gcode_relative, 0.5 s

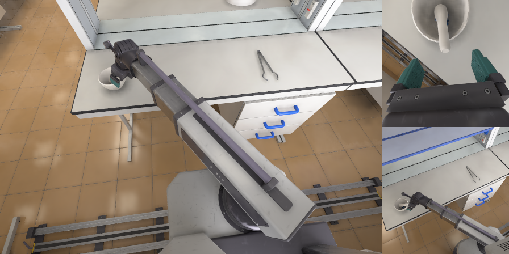R 620 385 117, 30 37 -88, 78 -63 0, 94. Camera 20 162 671, 48 -6 -88, -13 -99 0

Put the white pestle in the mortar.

G91 G1 X-32.1 Y-39.8 Z34.8 A14.0 B-11.3 C-1.2 S93.6
